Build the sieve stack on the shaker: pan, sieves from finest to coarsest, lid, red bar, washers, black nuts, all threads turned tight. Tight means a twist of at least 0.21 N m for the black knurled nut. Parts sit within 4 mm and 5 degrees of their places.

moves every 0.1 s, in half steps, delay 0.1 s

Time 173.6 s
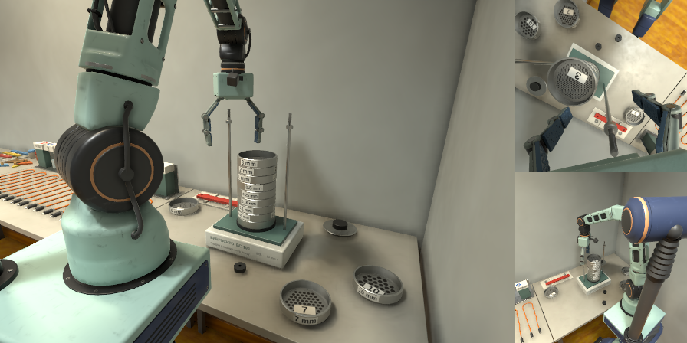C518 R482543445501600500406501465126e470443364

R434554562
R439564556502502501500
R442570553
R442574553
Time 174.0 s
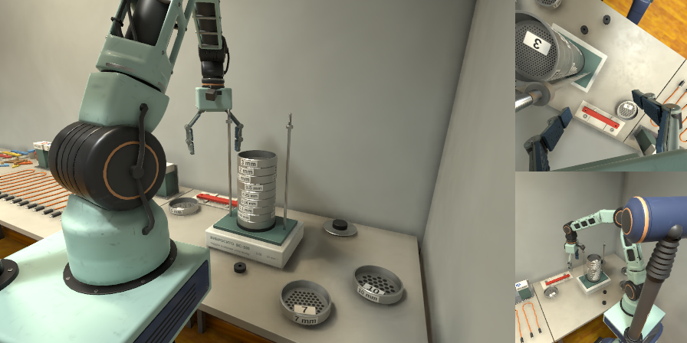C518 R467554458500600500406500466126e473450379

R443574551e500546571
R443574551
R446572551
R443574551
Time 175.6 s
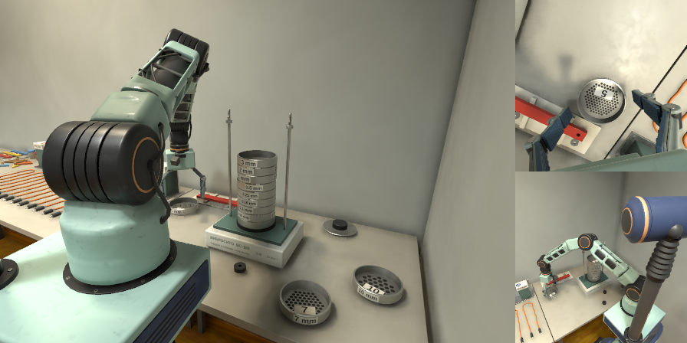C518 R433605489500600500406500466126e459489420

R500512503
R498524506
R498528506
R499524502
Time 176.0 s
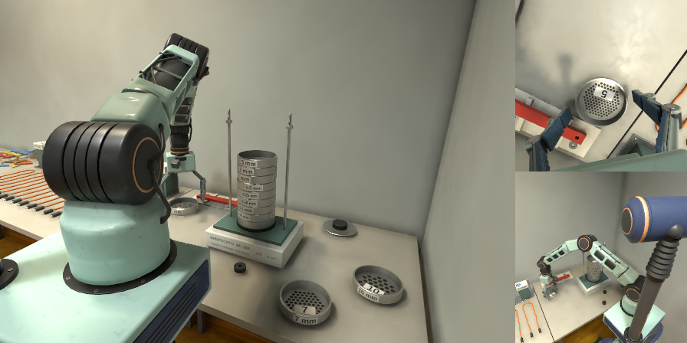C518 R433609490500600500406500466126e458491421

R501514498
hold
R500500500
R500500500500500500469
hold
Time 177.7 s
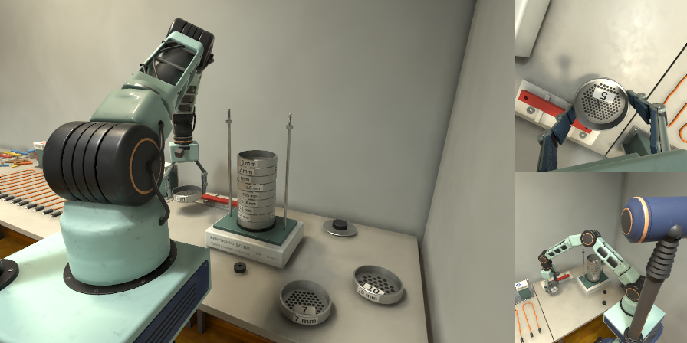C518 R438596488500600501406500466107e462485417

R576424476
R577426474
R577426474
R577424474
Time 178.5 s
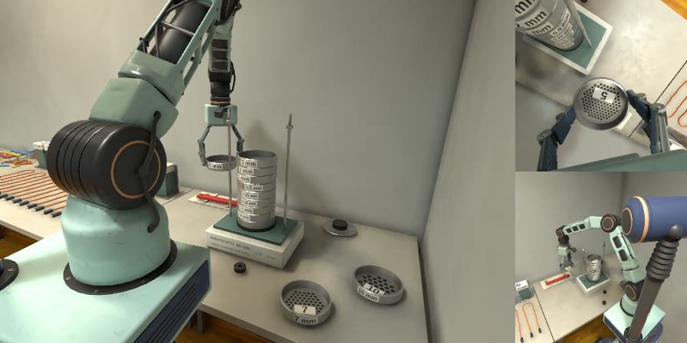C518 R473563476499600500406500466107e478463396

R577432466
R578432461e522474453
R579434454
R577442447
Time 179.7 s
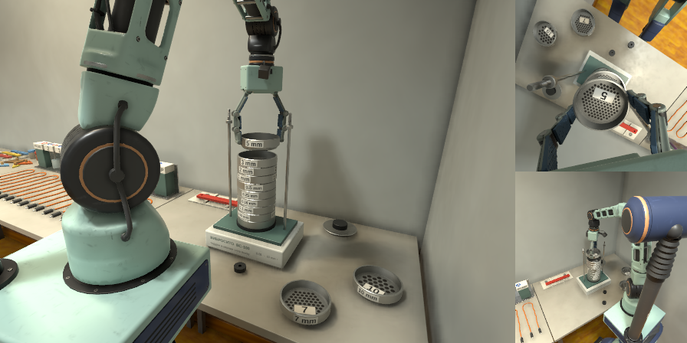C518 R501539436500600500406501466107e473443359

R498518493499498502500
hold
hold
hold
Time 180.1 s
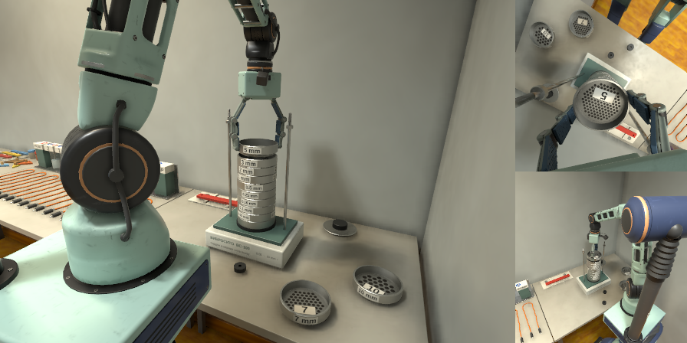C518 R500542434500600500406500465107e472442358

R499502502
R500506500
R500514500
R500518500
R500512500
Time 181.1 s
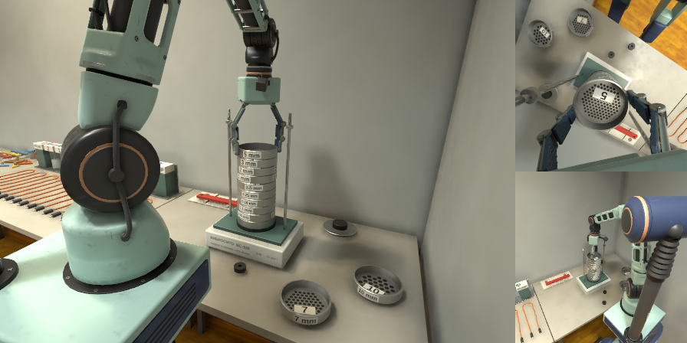C518 R500545434500600500406500465107e473442358

hold
hold
hold
hold
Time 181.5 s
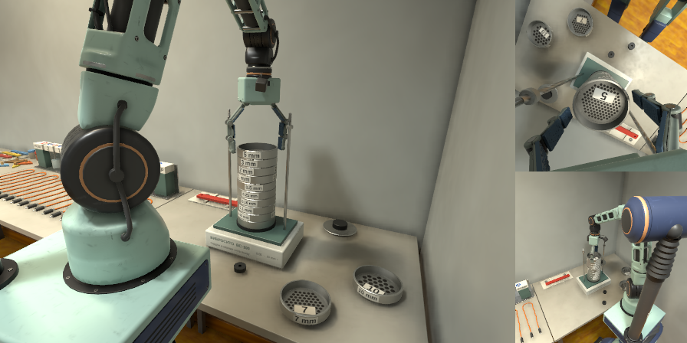C518 R500545434500600500406500466126e473442358

R500488500
R500470500
R495462493
R487468484
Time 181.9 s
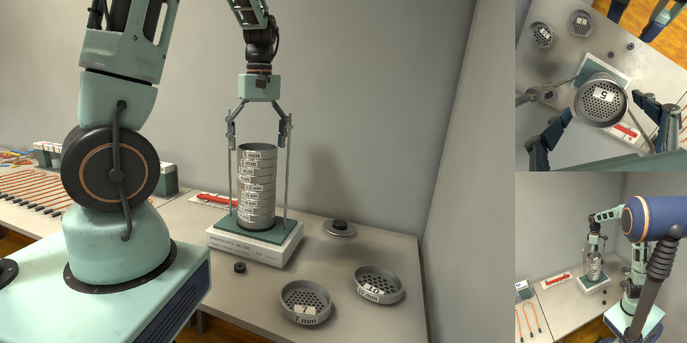C518 R500542434500600500406500466126e472442358

R477478465
R469488441
R472500426
R488512419
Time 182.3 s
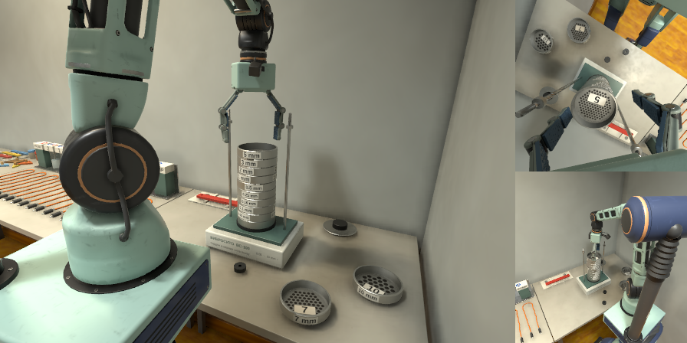C518 R496537427500600500406500466126e463439351

R509530421
R527548426
R537564432
R544572440
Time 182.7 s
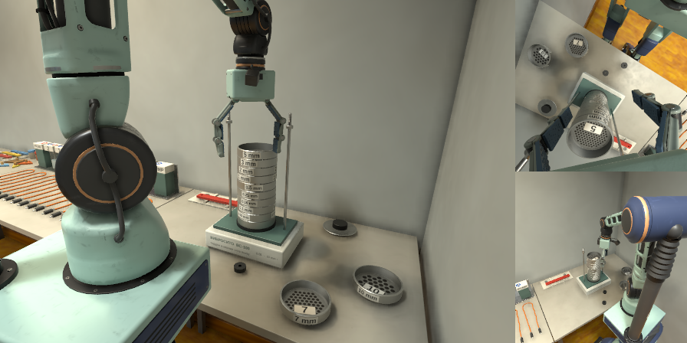C518 R496544409500600501406500466126e452438343

R544576446
R544578448
R544578448
R547578448
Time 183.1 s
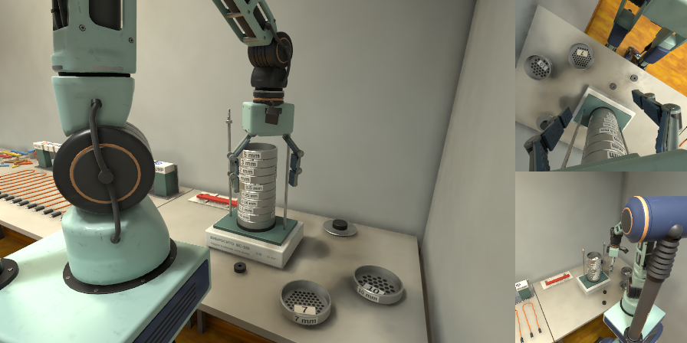C518 R506560397499600500406499466126e459438345

R546576450
R544578448
R543578450e577522505
R544580448
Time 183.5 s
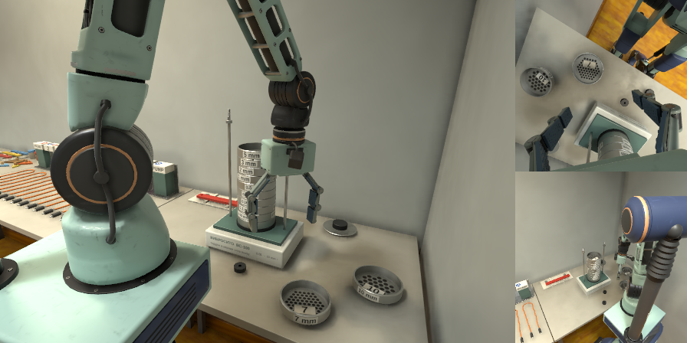C518 R515578386499600500406499466126e474441349

R543580450
R539580454
R530574465
R517560480498500496500
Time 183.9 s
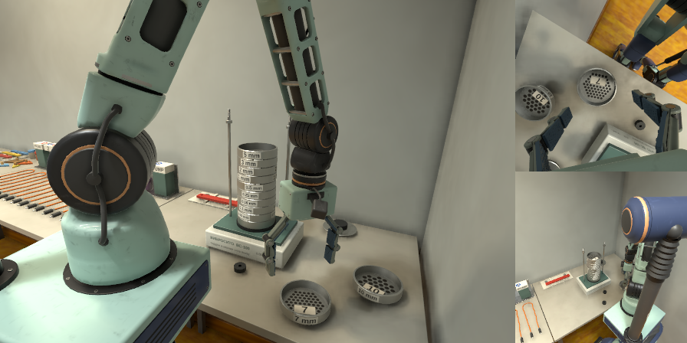C518 R524595375499600501406499466126e493448350

R507542492
R501522498498500499500
hold
hold
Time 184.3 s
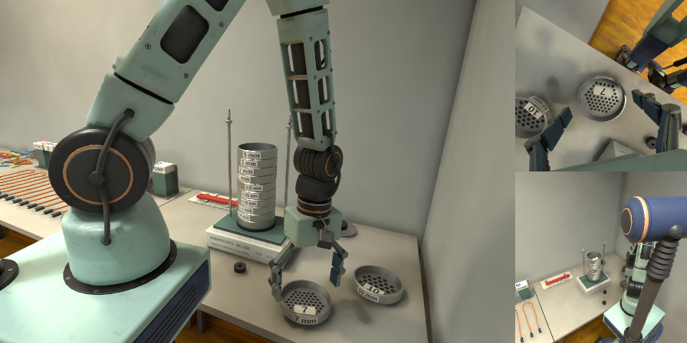C518 R526605372500600500406500466126e501454353

R499500502
hold
hold
R500512500
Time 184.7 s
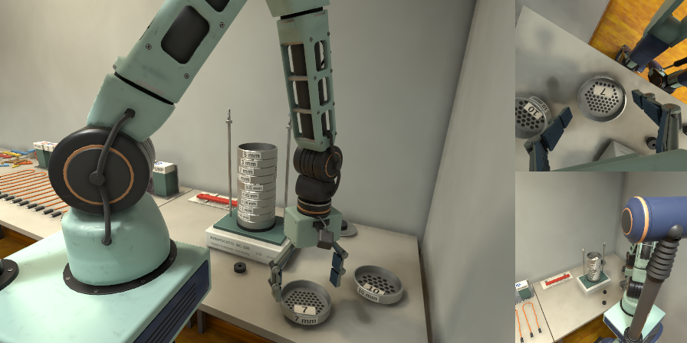C518 R526605372500600500406500466126e501454354

R498526499
R498530499
R500524500
R500514500
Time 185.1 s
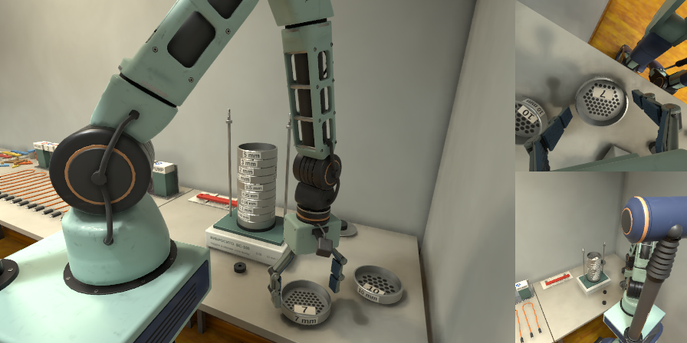C518 R526610372500600500406500466126e505457356

hold
hold
R500498500500500500469
hold
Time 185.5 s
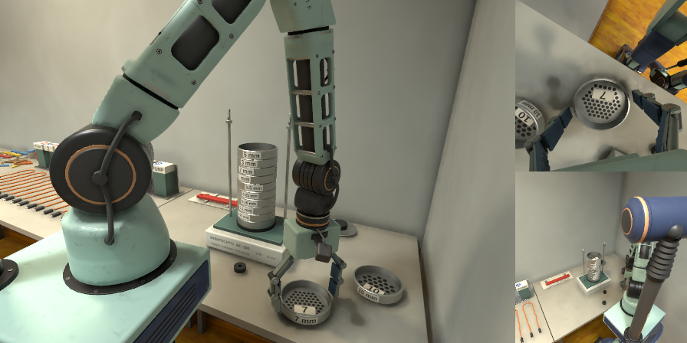C518 R526611372500600500406500466126e506458357

hold
hold
hold
hold
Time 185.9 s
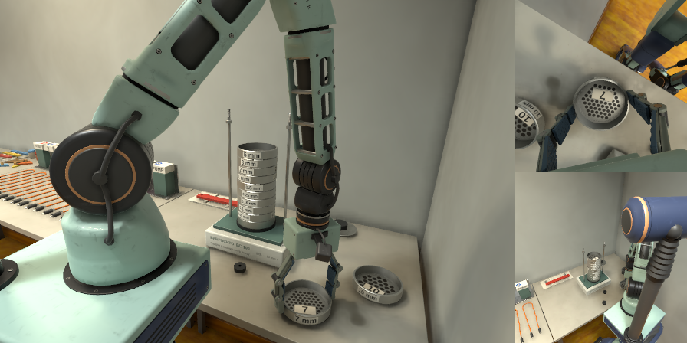C518 R526611372500600500406500466108e506458357

hold
hold
R500480500
R499456502
R491432511
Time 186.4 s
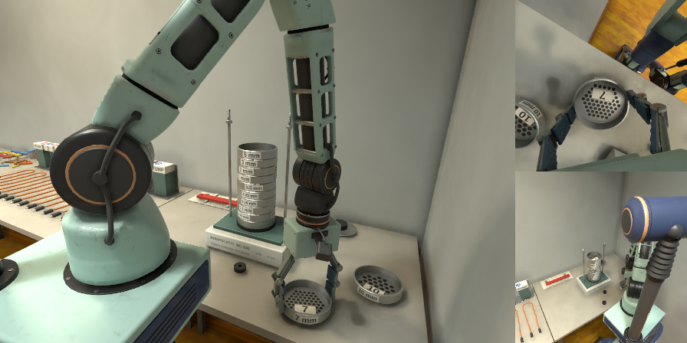C518 R526610372500600500406500466108e505457356

R483416520500498500500
R474408530
R466410540502498501500
R462408544502496501500
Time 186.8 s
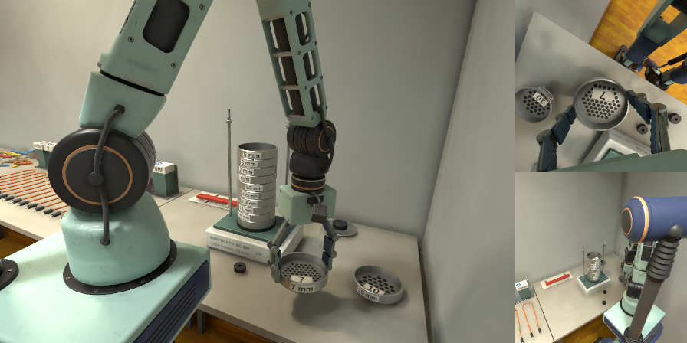C518 R523593376501600500406501465108e489447350

R462410541
R462408544500496503500
R462410544
R462410544502496501500
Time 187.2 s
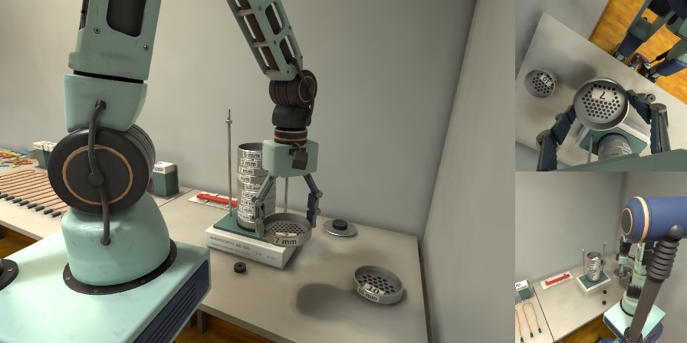C518 R515573385501600500407501463108e468440346

R461410546
R459410544500498503500
R461410546500498503500
R460414550
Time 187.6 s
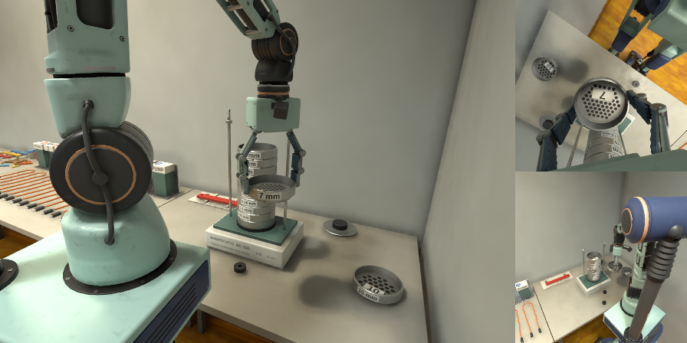C518 R506553395501600500408500461108e452438343

R461422558
R463440574
R468458586
R485476598502502501500
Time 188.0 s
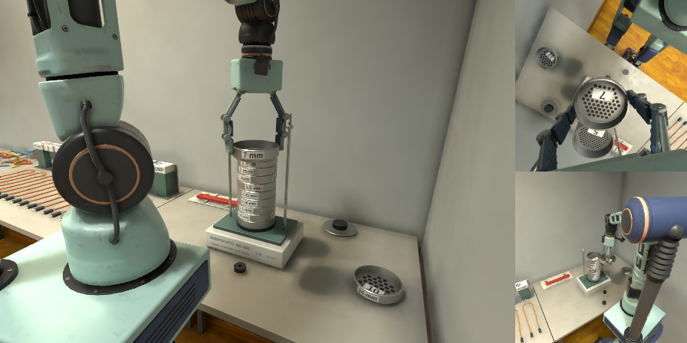C518 R498536408500600500408500461108e448438342

R502490599502504501500
R517500588502506501500
R524506570503508500500e574516542
R519516543e550512527
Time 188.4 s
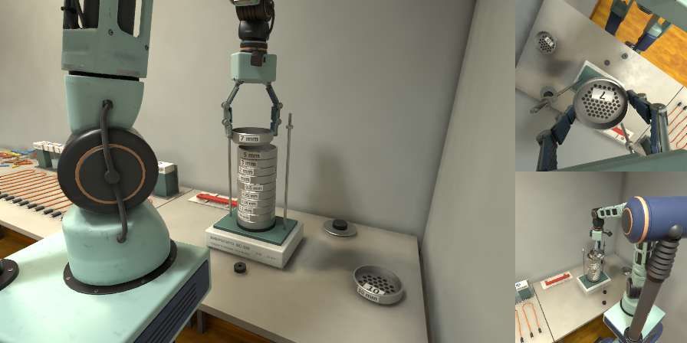C518 R497533428500600499407499463108e464440352

R513522519501502498500
R505514507
R502504501
hold
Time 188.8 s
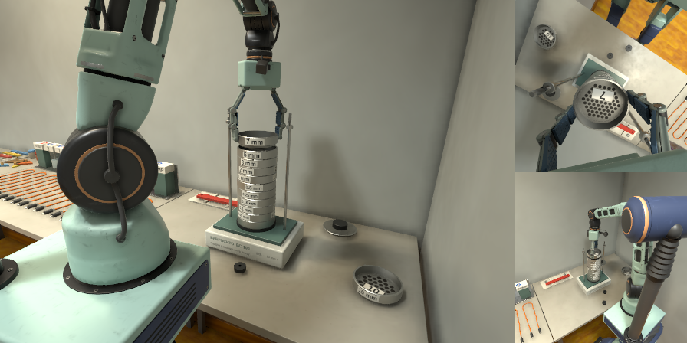C518 R500536435500600500406500465108e472442356

hold
R500502500
R500506500
R500514500
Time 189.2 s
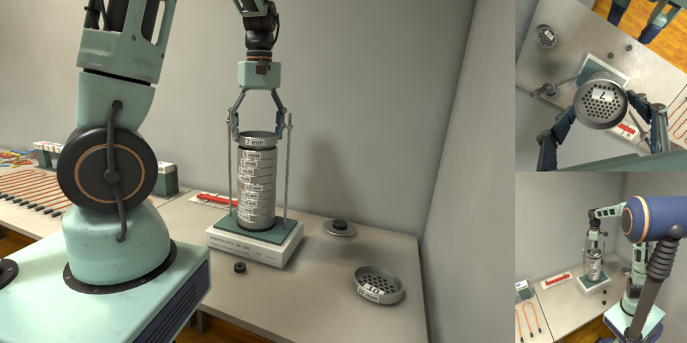C518 R500537435500600500406500465108e472442356

R498518499
R498512499
R500504500
hold
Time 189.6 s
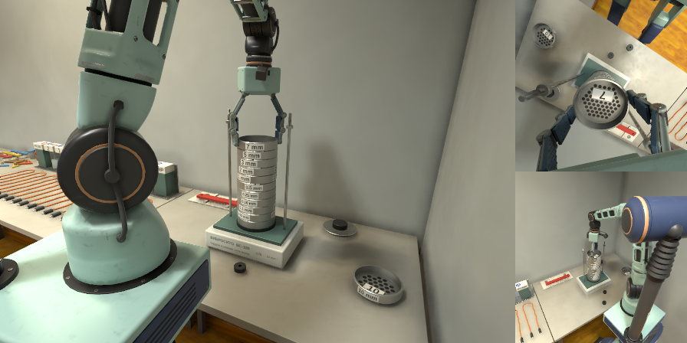C518 R500540434500600500406500465108e473442356

hold
R500502500500500500518
hold
hold
hold
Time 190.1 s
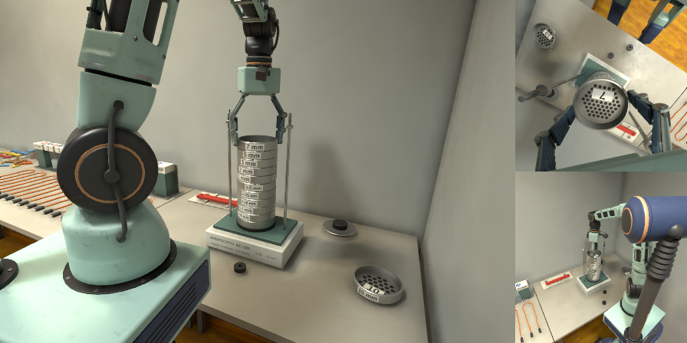C518 R500540434500600500406500465116e473442357

hold
hold
R500488500
R500470500
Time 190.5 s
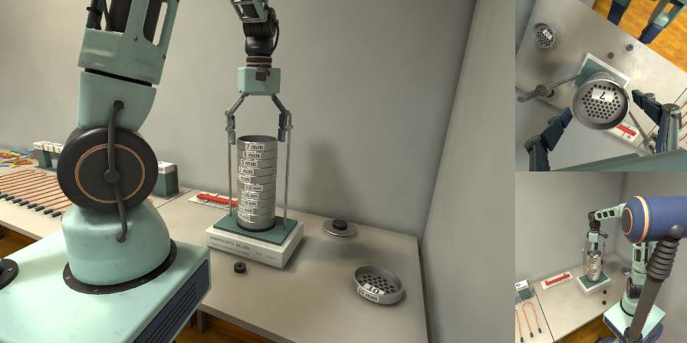C518 R500540434500600500406500465126e473442357

R508462494
R520470483
R540486469502498501500
R560500454502496501500
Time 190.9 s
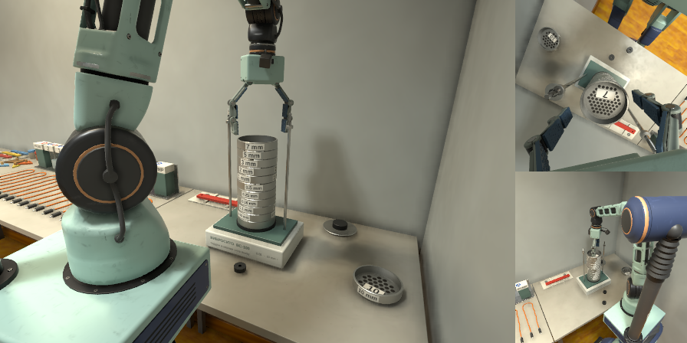C518 R503533432500600500406500465126e471441355

R575514446500496500500
R584530445
R585548449
R582558454498502499500
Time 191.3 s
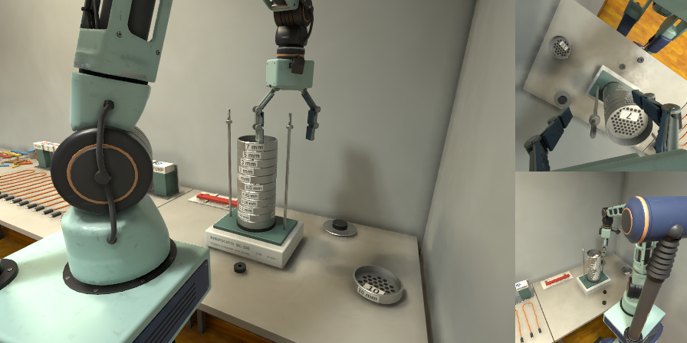C518 R520537420499600500407500463126e472441352

R575566459
R569572462
R567576462500502497500
R564580462e559526498
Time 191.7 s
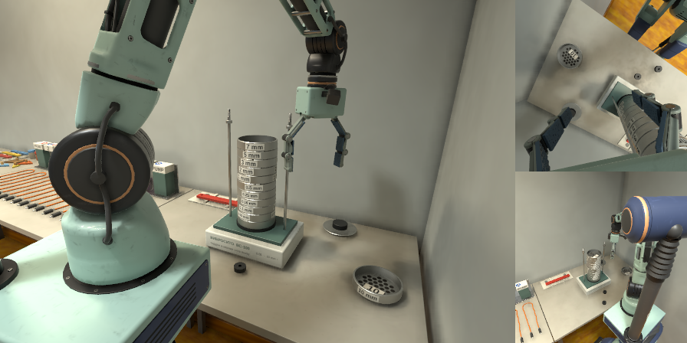C518 R536552411499600500407499464126e483444352

R559580461500502500500
R559582459500502500500
R558580460
R559582459500502497500
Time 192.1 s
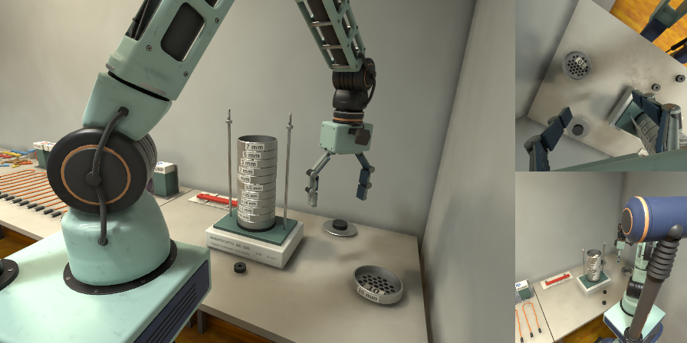C518 R549570402499600500406499465126e497451352

R559582459
R558580457
R558578457
R554580459
